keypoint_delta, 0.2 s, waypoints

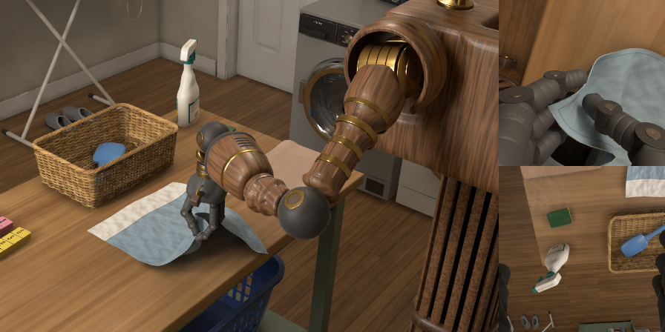R -41 586 1932, 0 100 0, -61 0 -79, 126, tips 0 -75 145, 23 74 147, 0 74 147, -23 74 147. L -67 1016 1412, -11 99 -12, -94 -6 34, 1, tips 0 10 144, 23 -5 146, 0 -9 148, -23 -3 146. Camera 1129, 2 51 86, 100 -5 0

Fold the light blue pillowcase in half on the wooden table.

R500500500 L525520482490497495481497496t500496499i500501499m500506498r500501500
